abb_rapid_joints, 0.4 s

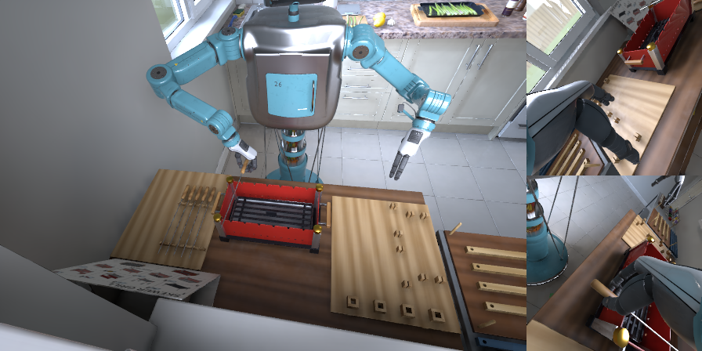R joints 86 49 -100 114 84 -54 -22, 401 -155 167, 2 -23 -97, 9 97 -23, 10, tips 16 34 124, 21 58 125, 4 59 125. L joints -8 49 27 122 67 -80 -14, 382 401 218, 0 0 -100, -91 42 0, 96, tips 15 13 123, 21 -104 125, 4 -106 125. Torso joints 350. Base. Camera 1058 88 921, -63 -16 -76, -16 98 -8
T_ROB_R: MoveAbsJ [86.3,48.9,-100.0,113.8,83.8,-54.2,-21.8], vmax, fine, tool0;
T_ROB_R: g_MoveTo 9.9;
T_ROB_R: Set_thumb [15.7,33.5,124.0];
T_ROB_R: Set_index [20.6,57.9,125.2];
T_ROB_R: Set_middle [3.6,59.0,124.5];
T_ROB_L: MoveAbsJ [-7.6,49.5,26.7,121.9,67.4,-80.5,-13.5], vmax, fine, tool0;
T_ROB_L: g_MoveTo 96.0;
T_ROB_L: Set_thumb [14.8,12.7,122.8];
T_ROB_L: Set_index [21.2,-104.5,124.6];
T_ROB_L: Set_middle [3.6,-106.3,125.3];
Set_torso [349.8];
Set_base [0.0,0.0,0.0];

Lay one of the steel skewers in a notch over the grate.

T_ROB_R: MoveAbsJ [85.8,49.1,-100.2,114.0,82.9,-53.5,-22.2], vmax, fine, tool0;
T_ROB_R: g_MoveTo 0.0;
T_ROB_R: Set_thumb [18.9,55.5,115.1];
T_ROB_R: Set_index [19.9,43.7,119.8];
T_ROB_R: Set_middle [4.1,51.5,120.5];
T_ROB_L: Set_thumb [14.8,12.9,123.1];
T_ROB_L: Set_index [21.8,-106.4,123.7];
T_ROB_L: Set_middle [4.4,-106.4,124.5];
Set_base [0.0,-0.1,0.0];
